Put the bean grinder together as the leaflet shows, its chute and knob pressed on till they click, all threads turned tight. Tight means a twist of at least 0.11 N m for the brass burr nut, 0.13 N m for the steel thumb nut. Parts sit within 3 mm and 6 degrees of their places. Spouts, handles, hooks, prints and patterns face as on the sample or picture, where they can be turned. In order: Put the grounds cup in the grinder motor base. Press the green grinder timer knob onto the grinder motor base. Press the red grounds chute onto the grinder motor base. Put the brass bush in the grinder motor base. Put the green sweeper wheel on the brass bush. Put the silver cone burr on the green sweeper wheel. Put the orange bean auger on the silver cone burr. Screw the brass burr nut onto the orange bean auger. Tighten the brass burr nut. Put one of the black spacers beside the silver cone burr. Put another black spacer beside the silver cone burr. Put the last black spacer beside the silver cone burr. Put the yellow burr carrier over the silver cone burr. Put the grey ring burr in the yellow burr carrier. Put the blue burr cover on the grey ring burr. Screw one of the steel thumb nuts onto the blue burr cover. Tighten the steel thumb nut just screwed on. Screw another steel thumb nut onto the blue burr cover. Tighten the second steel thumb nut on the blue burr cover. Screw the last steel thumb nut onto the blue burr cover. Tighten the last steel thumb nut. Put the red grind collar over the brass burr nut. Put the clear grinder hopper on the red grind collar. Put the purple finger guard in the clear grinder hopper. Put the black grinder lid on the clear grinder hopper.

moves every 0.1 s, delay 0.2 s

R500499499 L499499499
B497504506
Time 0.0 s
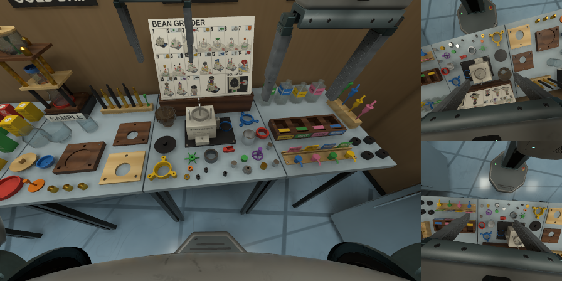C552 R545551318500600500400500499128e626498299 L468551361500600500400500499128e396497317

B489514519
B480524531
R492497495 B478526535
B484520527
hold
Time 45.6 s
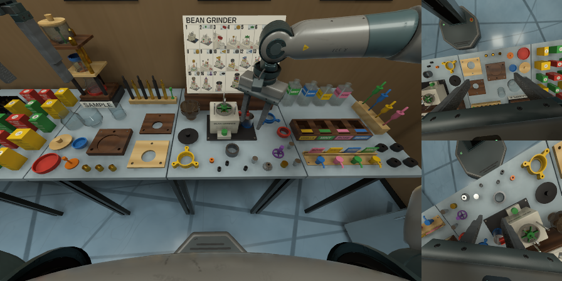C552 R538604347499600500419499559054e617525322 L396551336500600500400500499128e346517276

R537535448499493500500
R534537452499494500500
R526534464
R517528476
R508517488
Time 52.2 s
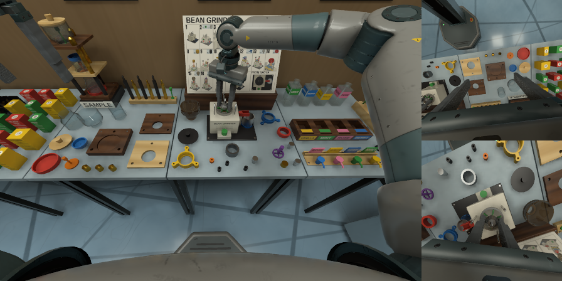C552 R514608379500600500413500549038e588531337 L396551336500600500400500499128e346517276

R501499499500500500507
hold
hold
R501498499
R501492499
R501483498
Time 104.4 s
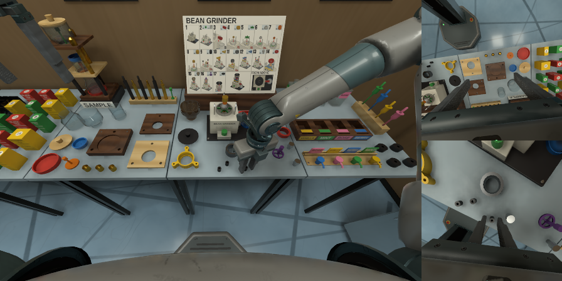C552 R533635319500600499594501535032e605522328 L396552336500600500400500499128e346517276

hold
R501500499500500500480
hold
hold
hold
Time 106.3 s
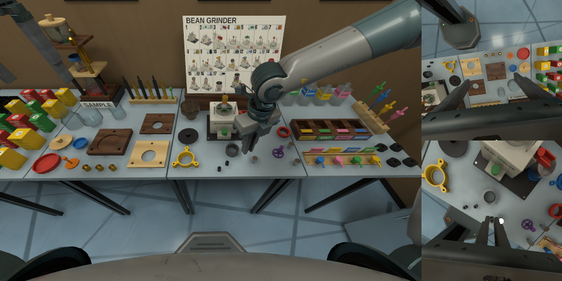C552 R532614330500600500589500545014e607509322 L396551336500600500400500499128e346517276

R492468562500471501500e486504509
R492468562500472501500
R493470560501474500500
R493474556501477500500
R495484544501484500500
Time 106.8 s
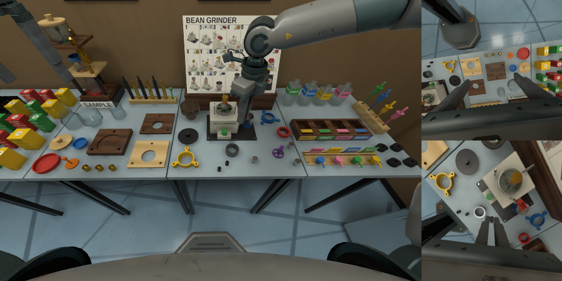C552 R528599358500600499564501577014e602509324 L396551336500600500400500499128e346517276

R497494530
R499499516
hold
hold
R500499500
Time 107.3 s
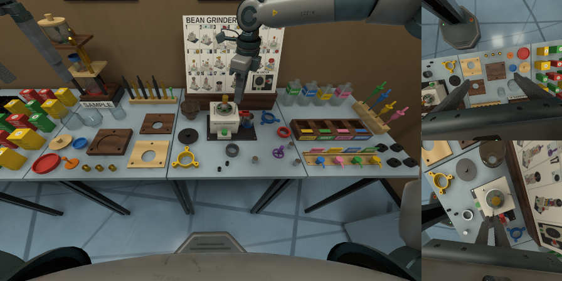C552 R526595372500600499550501587014e597511327 L396551336500600500400500499128e346517276

hold
hold
R501504499
R501507499501500500500
R501510499
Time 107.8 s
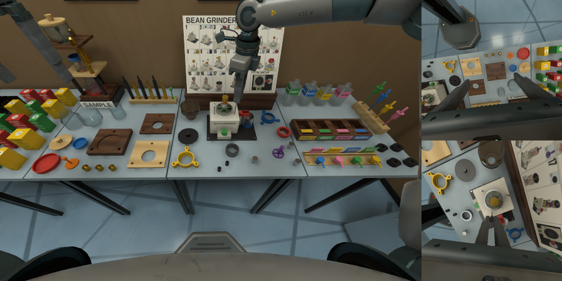C552 R526595373500600500549500587014e597512328 L396551336500600500400500499128e346517276

R500512499
R500518499
R500524499
R501530499e497515507
R501532499e496515507
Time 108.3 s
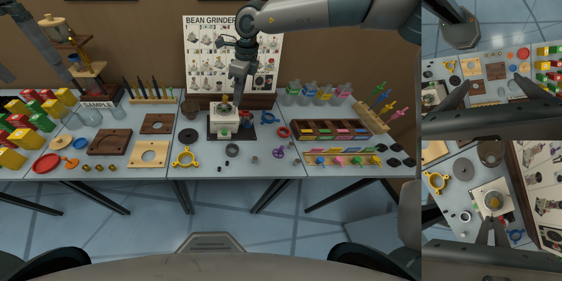C552 R526600373500600500549500587014e597515329 L396551336500600500400500499128e346517276

R501528499
R501521499
hold
hold
R501501499
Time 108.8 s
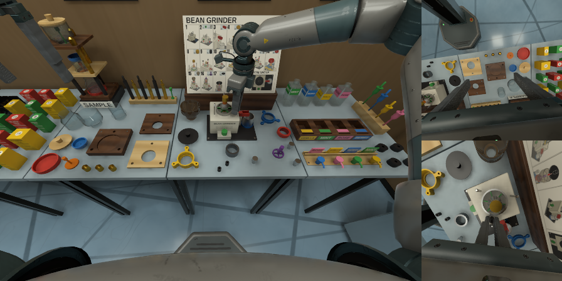C552 R525611373500600500549500587014e596519331 L396551336500600500400500499128e346517276

hold
hold
R501500499500500500508
hold
hold
hold
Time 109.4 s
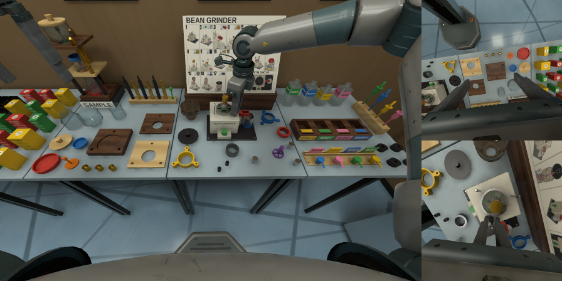C552 R525612373500600500549500587021e596520331 L396551336500600500400500499128e346517276

R501495499
R501488499
R501475498
R501460497
R500452492500499500500
R498454483500497500500
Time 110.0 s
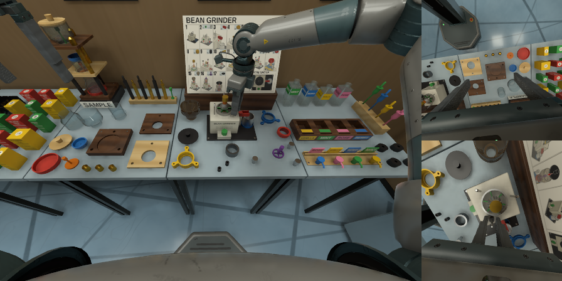C552 R526608373500600500549500587021e596517330 L396551336500600500400500499128e346517276

R495469471500490500500
R492490459500481500500e505490494
R490509450500473500500e505499497
R489522445499468500500e503506501
R488529442499466500509e501511504
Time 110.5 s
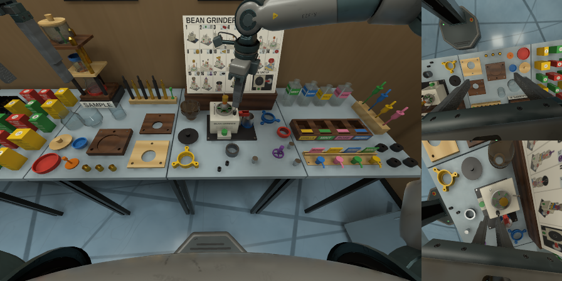C552 R524595366500600501541499591021e598510327 L396551336500600500400500499128e346517276

R488532441499464500500
R488533441499464500500
R488534442500465500500
R489537446500470500500
R490542452499478501500e484522514
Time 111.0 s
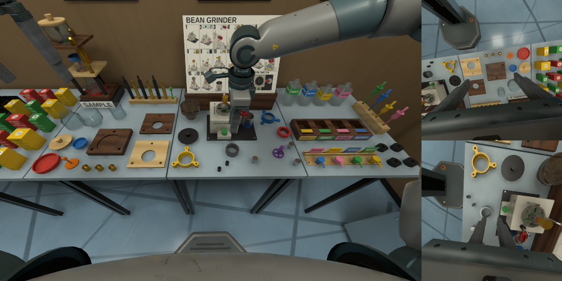C552 R518607341500600501490499600030e598514329 L396551336500600500400500499128e346516276

R493541463499486501500
R496535477
R499524488
R500513495
R501505498500500500500
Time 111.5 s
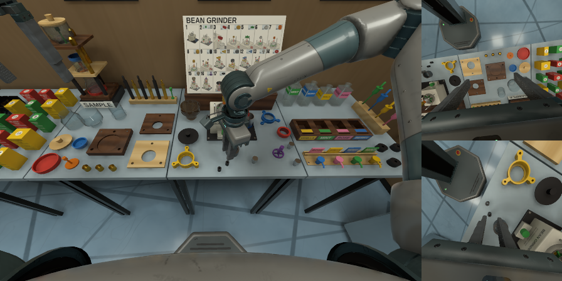C552 R515623326500600500465500594030e593523333 L396551336500600500400500499128e346517276

hold
hold
R501505499
R501512498
R501520497
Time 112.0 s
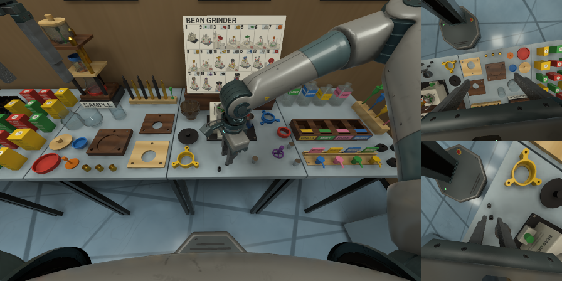C552 R515625325500600500465500594030e592524334 L396551336500600500400500499128e346517276

R501524498
R501522498
R501517499500500500500
R501510499
hold
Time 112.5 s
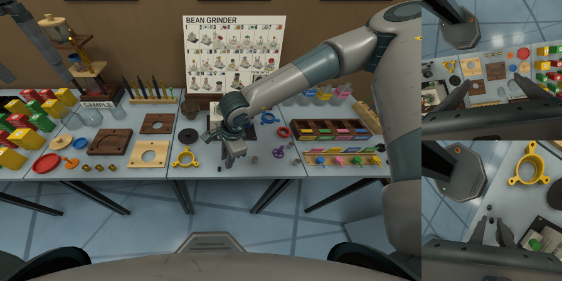C552 R515633325500600500465500594030e591529336 L396551336500600500400500499128e346517276

hold
hold
R501500498500500500481
hold
hold
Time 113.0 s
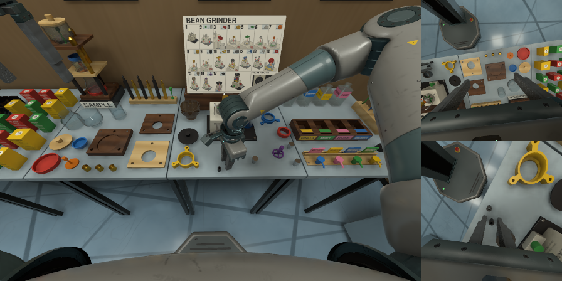C552 R515635325500600500465500594030e591531336 L396551336500600500400500499128e346517276

hold
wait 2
R500492499
R500482500e501486497
R500465501e504474493
R500450503e507464489
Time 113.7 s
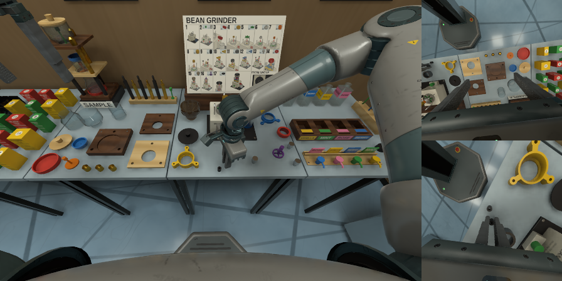C552 R515634325500600500465500594013e591531336 L396551336500600500400500499128e346517276

R498441511e508463487
R495439521500499500500e506465487
R492446535500497500500e501473490
R489455547500495500500e495483495
R486463555500493500500e489493501
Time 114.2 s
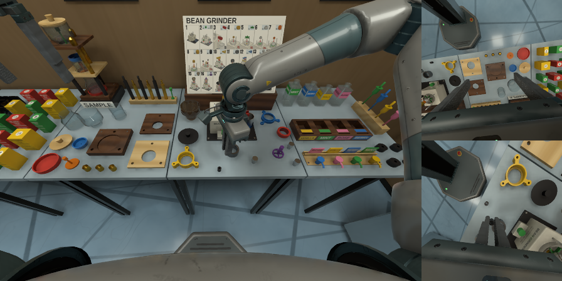C552 R513612331500600500464500593013e593516331 L396551336500600500400500499128e346517276

R485469560500492500500e484499505
R485472562500492500500e480501507
R485474562500492500500e476502508
R485476561501493500500
R486479557501493500500
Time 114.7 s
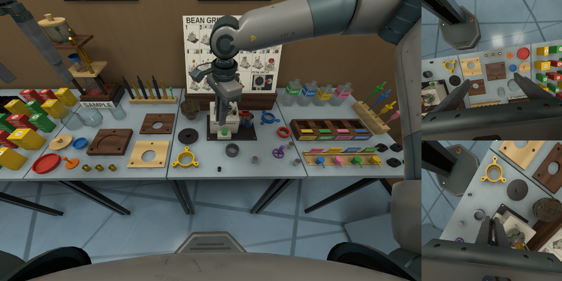C552 R508600352500600499456501590013e589514332 L396551336500600500400500499128e346517276

R490488545
R493496531
R497501517
R499501507
hold
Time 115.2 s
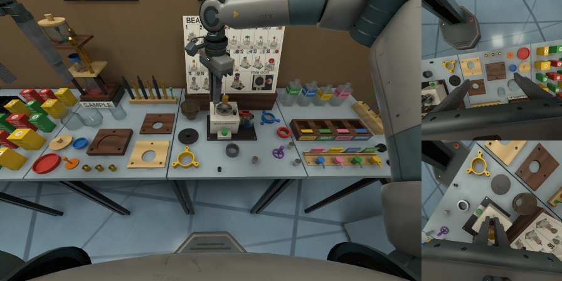C552 R503595371500600499450501586013e580516335 L396552336500600500400500499128e346517276

hold
hold
R501503499
R501507499500500501500
R501510499
R502512499
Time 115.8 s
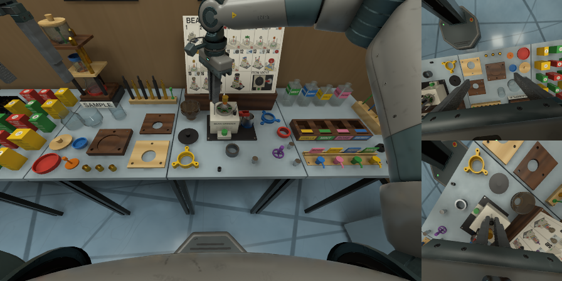C552 R502596373500600500450500586013e579517335 L396551336500600500400500499128e346517276

R502517499
R501524499
R501530499
R500532499e497517505
R501527499
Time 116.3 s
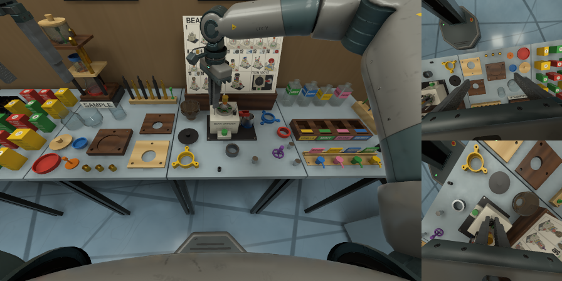C552 R502604373500600500450500586013e579522337 L396551336500600500400500499128e346517276

R501520499
R501511499
R501505499
hold
hold
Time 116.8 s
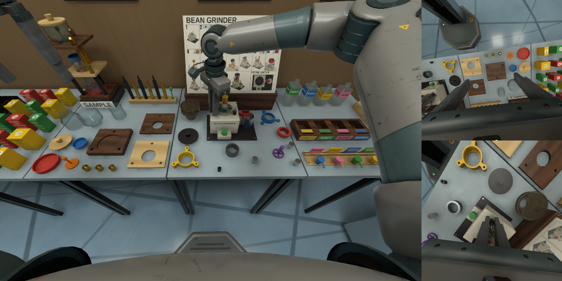C552 R503612373500600500449500586013e579525338 L396551336500600500400500499128e346517276

R501500499500500500508
hold
hold
hold
R501495498
R501488498
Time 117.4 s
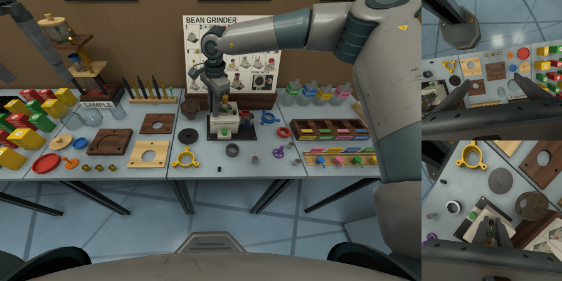C552 R503612373500600500449500586021e578526338 L396551336500600500400500499128e346516276

R501474498
R501458498
R502451492500499500500
R503455482500497500500
R505472468500493500500e512480491
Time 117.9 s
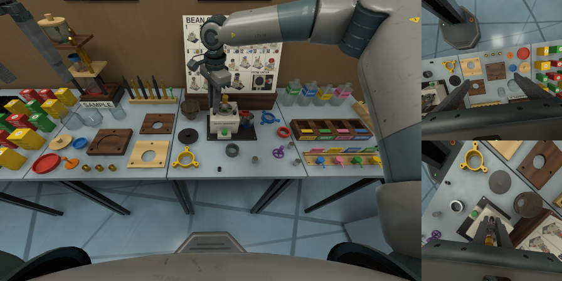C552 R502603373500600500450500586021e579522337 L396551336500600500400500499128e346516276

R506493456500487500500e516490493
R507513446500483500500e518498495
R507526442500479500500
R507532440500477500509
R507534440500476500500
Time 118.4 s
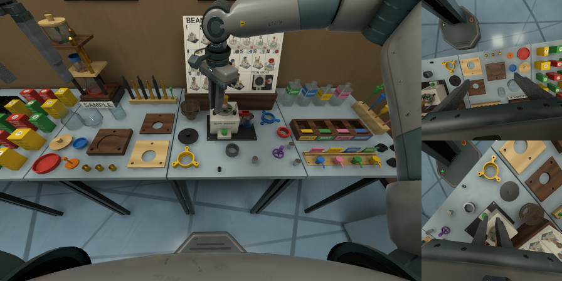C552 R504599356500600501435499576021e585515333 L396551336500600500400500499128e346517276

R507535439499477500500
R507535439499477500500e504515504
R507536441499479500500
R507537445499482500500
R506536455499488500500
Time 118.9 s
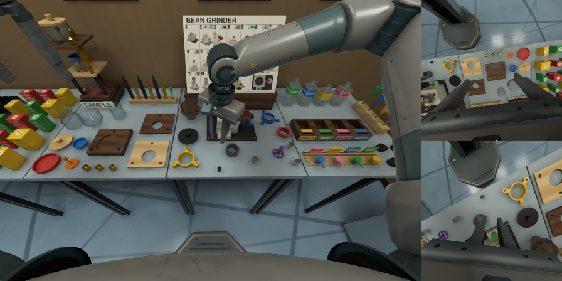C552 R507613332500600501414499552030e588521334 L396551336500600500400500499128e346517276

R504531469499493500500
R502522482
hold
R501505496
hold
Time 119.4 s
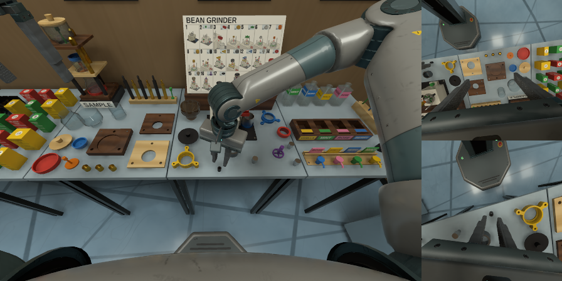C552 R508624320500600500409500542030e586527337 L396551336500600500400500499128e346517276

hold
hold
R502505500
R502511499
R502519499
R502524499e496516504
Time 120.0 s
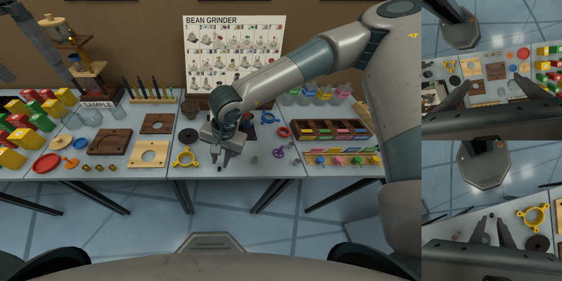C552 R508626320500600500409500542030e586530337 L396551336500600500400500499128e346517276

R501523499
R501517499
R501510499
hold
hold
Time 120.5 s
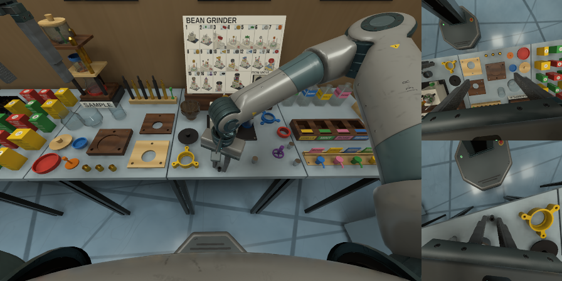C552 R508634320500600500409500542030e585534338 L396551336500600500400500499128e346517276

hold
R501499499501500500481
hold
hold
hold
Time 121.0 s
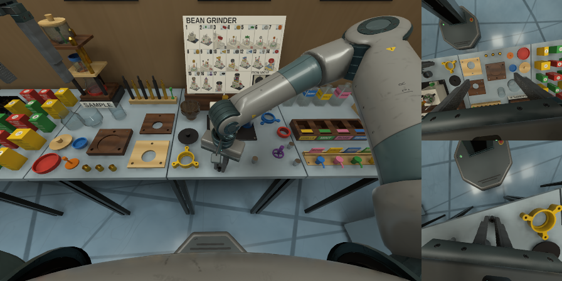C552 R508635320500600500409500542013e585535338 L396551336500600500400500499128e346517276

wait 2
R500492499
R500483500
R501466502
R502453506
R503444516500498500500e515464488
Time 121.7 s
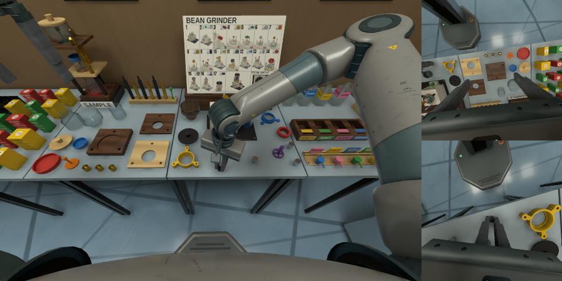C552 R508632320500600500409500542013e585532338 L396551336500600500400500499128e346517276

R504443528500497500500e516465486
R504449541499494500500e516474488
R505457551499492500500e514484491
R505464557500490500500e510491494
R506467560500489500500e507494496
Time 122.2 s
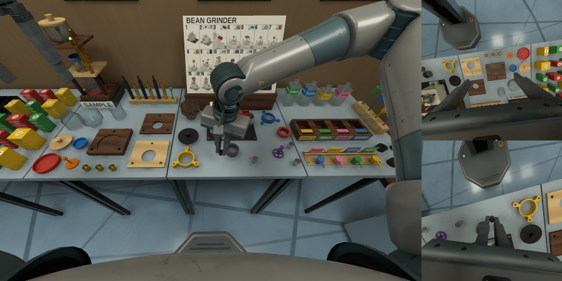C552 R509613328500600501408500539013e590521334 L396551336500600500400500499128e346517276

R506469561501488500500
R506469561501487500500
R506470561501487500500
R507470562501487500500
R507470562501487500500e484499505
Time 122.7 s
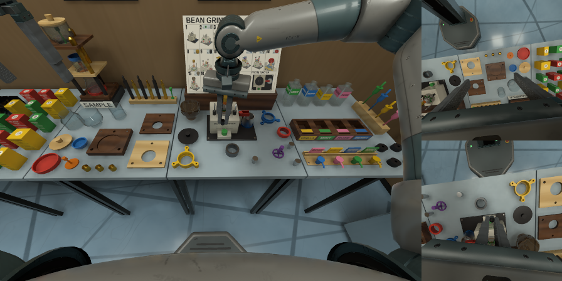C552 R511600352500600500403500525013e593518332 L396551336500600500400500499128e346517276

R507470562501487500500e479499506
R506474561501488500500e474500507
R506481559501489500500
R505498551501492500500
R505515540
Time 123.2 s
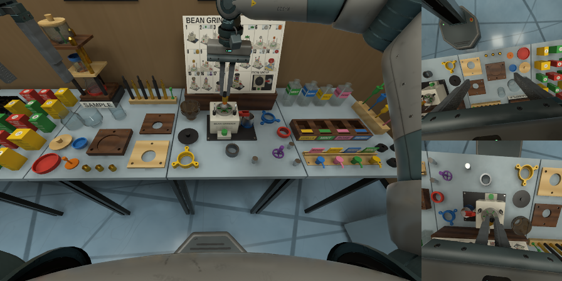C552 R513587380499600499400499505013e584518334 L396551336500600500400500499128e346517276

R503525524
R502526512
R501517504
hold
hold
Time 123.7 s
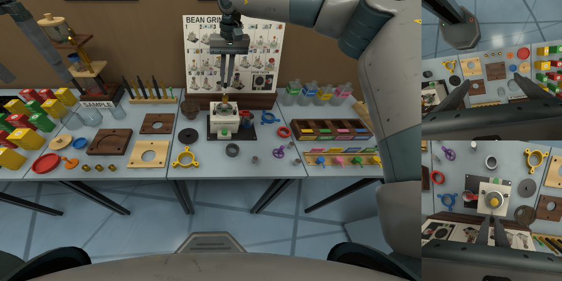C552 R514592393499600499400499500013e580524337 L396551336500600500400500499128e346516275

hold
hold
R501504499
R500508499
R500511499
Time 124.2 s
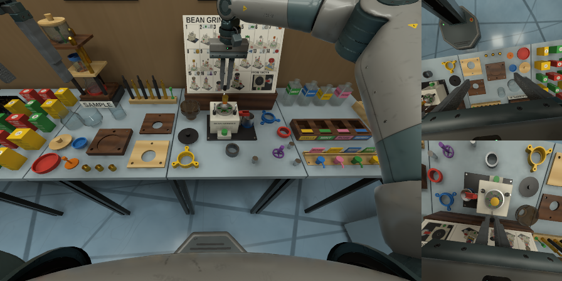C552 R514594393500600500400500500013e580525337 L396551336500600500400500499128e346516276

R500513499
R501518499
R501524499
R501529499
R501532499
